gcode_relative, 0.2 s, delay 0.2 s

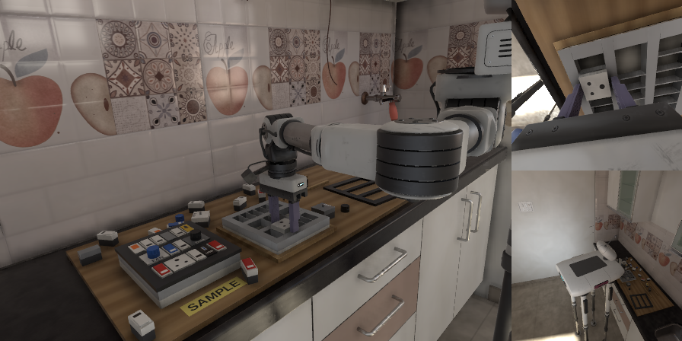R 587 163 882, -1 0 -100, 96 -27 -1, 52. Base. Camera 223 790 1219, 55 -79 -27, -83 -55 -7

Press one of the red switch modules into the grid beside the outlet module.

G91 G1 X0.6 Y1.9 Z16.0
